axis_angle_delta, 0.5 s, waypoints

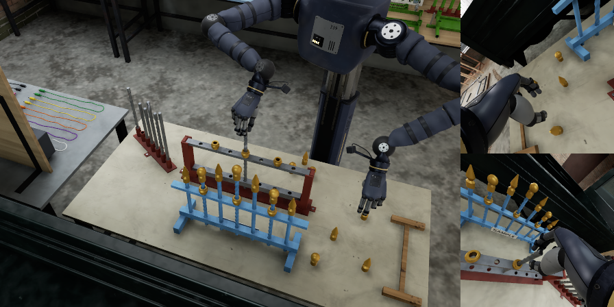R 559 -10 328, 8 1 -100, 99 9 8, 20, tips 15 30 125, 24 65 125, 6 64 125, -10 41 62, -22 40 56. L 420 419 143, 0 0 -100, -91 -42 0, 40, tips 15 -19 124, 24 -74 125, 6 -74 126, -10 -40 66, -21 -39 59. Base. Camera 1343 652 1252, -51 -48 -71, -68 73 -1

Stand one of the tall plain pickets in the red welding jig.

right position: 0.0 0.0 1.4; rotation: 0.09 0.04 -1.00 0.9; gripper: 2.0; thumb: 0.0 0.0 0.0; index: 0.0 0.0 0.0; middle: 0.0 -0.1 0.0; ring: 0.0 -0.1 0.4; little: 0.0 0.0 0.2
left position: -0.1 0.1 0.0; thumb: 0.0 0.0 0.0; index: 0.0 0.1 0.0; middle: 0.0 0.1 0.0; ring: 0.0 0.0 0.0; little: 0.0 0.0 0.0
base: 0.0 0.0 0.1
